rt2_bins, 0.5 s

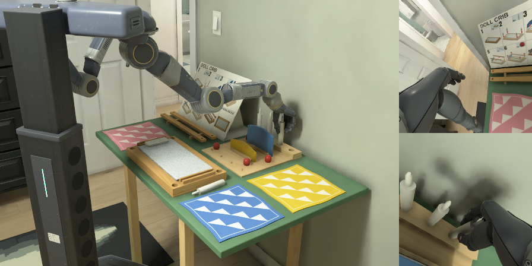R 608 -573 95, 0 0 -100, 82 -57 0, 14, tips 15 33 124, 21 63 126, 4 61 125, -12 55 122, -28 57 109. L 583 110 336, 2 1 -100, -100 -1 -2, 96, tips 15 12 123, 21 -106 124, 4 -106 125, -13 -107 122, -28 -104 102. Base. Camera -1029 -873 783, 85 35 -40, 38 -93 0

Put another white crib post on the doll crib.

0 128 128 144 128 128 128 255 129 130 127 128 128 128 128 126 128 128 128 128 128 128 128 128 128 128 128 128 128 0 128 128 128 128 128 128 128 128 128 128 128 128 128 128 128 128 128 128
